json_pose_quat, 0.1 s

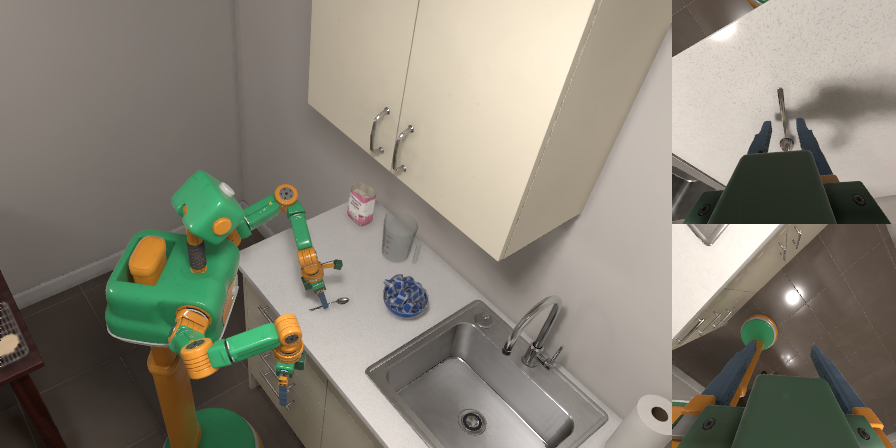R 347 -252 263, 0 0 -100, 0 -100 0, 80. L 374 208 39, 23 12 -97, -46 89 0, 36. Camera 493 -1044 1597, -6 72 -69, 99 14 7
{"right": {"position": [0.347, -0.252, 0.263], "rotation": [0.000, -1.000, 0.000, 0.001], "gripper": 0.080}, "left": {"position": [0.374, 0.208, 0.039], "rotation": [0.128, -0.236, 0.963, 0.029], "gripper": 0.036}}

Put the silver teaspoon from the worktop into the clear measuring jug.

{"left": {"position": [0.373, 0.207, 0.024], "rotation": [0.130, -0.235, 0.963, 0.027]}}
